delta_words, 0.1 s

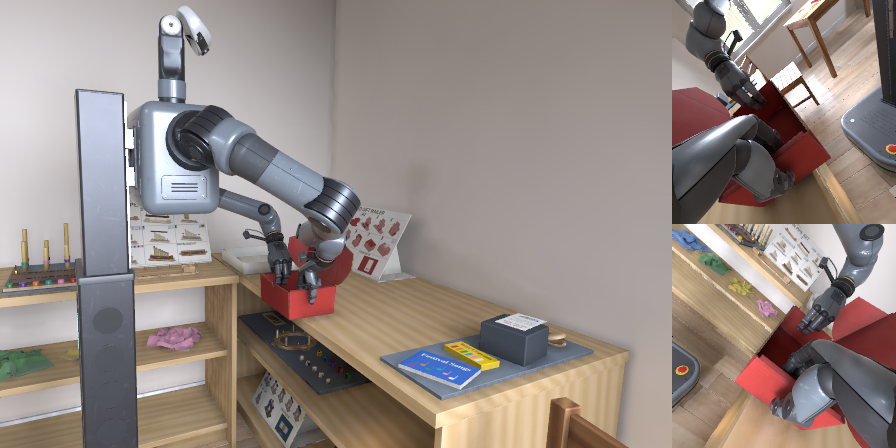R -69 396 1302, 1 100 3, -51 -1 86, 20, tips 17 29 123, 25 65 125, 6 65 125, -13 39 64. L -184 401 1492, 3 100 2, -51 -1 86, 10, tips 15 -34 122, 25 -60 123, 6 -61 122, -14 -44 57. Base. Camera 1216, 0 13 99, 100 -3 0

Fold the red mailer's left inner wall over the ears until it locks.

R left 3 away 1 tipnear 1 tipleft 1t500500500i500500500m500500500r500502508 L left 2 away 1 tipnear 1 tipleft 2 close 1t500499500i500500500m500499500r500499503 B500500500
